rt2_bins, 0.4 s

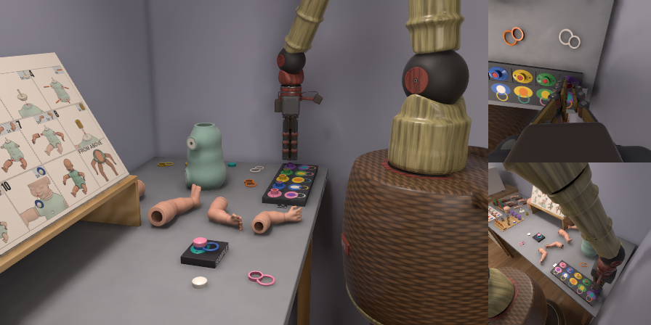R 277 -398 60, 0 2 -100, -13 -99 -2, 10. Base. Camera 460 936 437, -3 -96 -29, -100 4 -1

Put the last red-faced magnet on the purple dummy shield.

0 128 127 124 128 128 128 241 128 128 128
